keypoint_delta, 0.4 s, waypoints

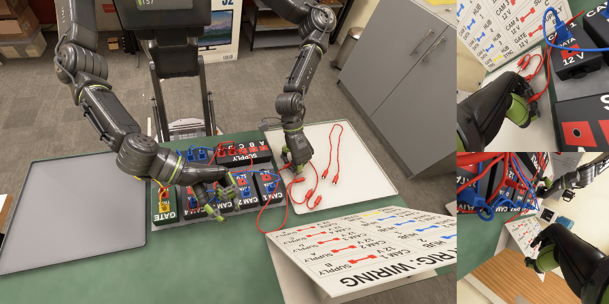R 23 460 157, 56 40 -73, 72 20 66, 13, tips 15 27 124, 15 67 125, 6 43 74, -10 41 66, -22 39 59. L 239 625 373, 0 100 0, -49 0 87, 2, tips 18 -32 106, 19 -55 108, 7 -43 70, -10 -40 62, -21 -40 56. Base. Camera 625, 4 82 56, 100 -5 0

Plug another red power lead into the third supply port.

R500500500504501503497499497t500500500i500500500m500500500r500500500l500500500 L500478499502501497497501505t500498498i501506498m500500495r500500496l500499497 B500500500
